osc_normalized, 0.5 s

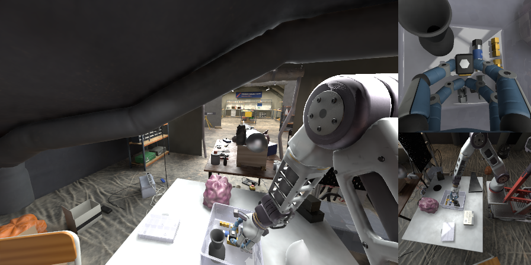R 816 164 777, 20 45 -87, 98 -8 18, 23, tips 19 -19 146, 18 20 147, -18 8 142, -18 -8 142. Base. Camera 332 212 1336, 95 23 -21, 24 -97 0

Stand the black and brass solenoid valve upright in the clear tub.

[0.002, 0.001, -0.003, -0.011, -0.002, 0.000, 0.58, 0.000, -0.076, 0.026, 0.000, 0.104, 0.034, 0.000, 0.006, 0.001, 0.000, -0.007, -0.002, 0.000, 0.000, 0.000]
